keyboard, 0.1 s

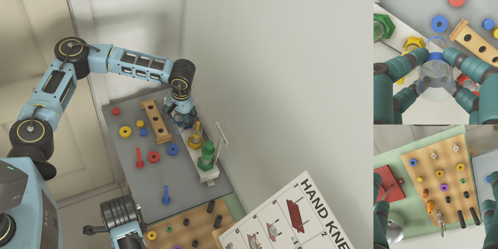R -98 1025 270, 0 100 0, -8 0 100, 112, tips 19 -66 131, 19 66 131, -19 66 131, -19 -66 131. L 32 1095 687, 0 100 -1, -84 1 54, 13, tips 19 15 130, 19 -15 131, -19 -13 131, -19 14 131. Base. Camera 1308, 4 85 52, 100 -5 0

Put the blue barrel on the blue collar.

L> d6 f10 w17 q3 x13
